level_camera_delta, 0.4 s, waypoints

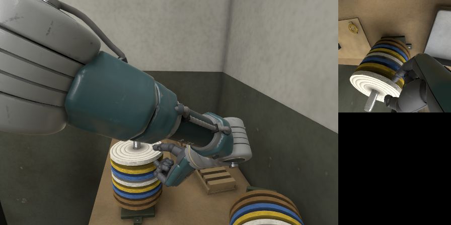R -19 302 477, -75 7 66, 5 100 -5, 15, tips 15 26 124, 15 70 125, 6 44 66, -10 42 59, -22 40 53. Base. Camera 527, 1 36 93, 100 -4 0

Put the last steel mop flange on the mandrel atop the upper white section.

R532433470500500500524t500483500i500514500m500500508r500498507l500499506 B500500500
